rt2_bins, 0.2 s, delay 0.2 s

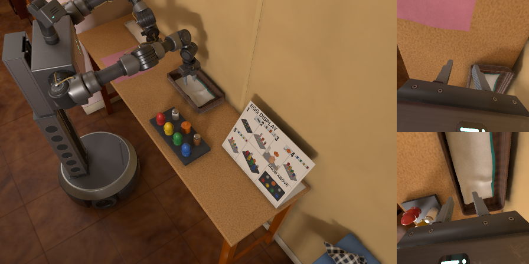R 663 -84 138, 0 0 -100, 94 35 0, 44. L 510 128 137, 0 0 -100, 98 22 0, 46. Camera 376 -1348 1486, 15 56 -82, 97 -25 1

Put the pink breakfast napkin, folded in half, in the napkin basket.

0 128 128 128 128 128 128 146 128 128 128 128 128 128 148
